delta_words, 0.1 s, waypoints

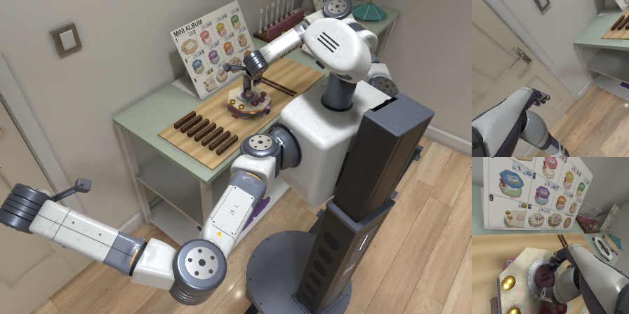R 61 849 1182, 0 100 0, -3 0 100, 33, tips 15 20 124, 24 65 126, 6 71 125, -10 40 66, -21 39 60. L -410 703 449, 0 100 0, 58 0 -81, 96, tips 15 12 123, 21 -106 124, 4 -106 125, -13 -107 122, -28 -104 102. Base. Camera 925, 1 72 69, 100 -1 0

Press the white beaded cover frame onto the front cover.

R right 6 up 10 near 11 ccw 1 close 18t500511500i500494500m500488500r500500500l500500500 L right 1 B500500500
